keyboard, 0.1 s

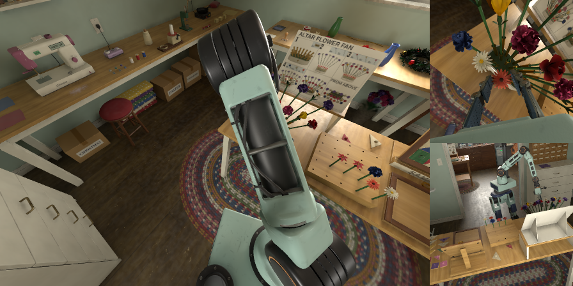R 237 611 584, 35 80 48, 81 -52 27, 50. Base. Camera 787, 0 82 57, 100 0 0

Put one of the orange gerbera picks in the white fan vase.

> z18
